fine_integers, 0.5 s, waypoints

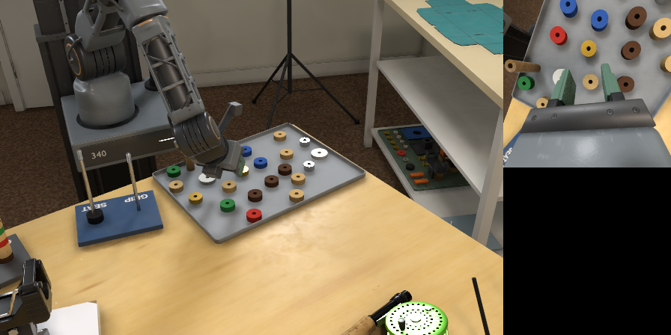R 407 206 64, -48 44 -76, 68 74 0, 44. Base. Camera 1396 -92 729, -79 28 -55, 36 93 -4
40683,20615,6439,-8945,-22968,-3340,4393,0,0,0

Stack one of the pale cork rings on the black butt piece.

40746,20680,2880,-8953,-22965,-3340,4393,4,0,-1
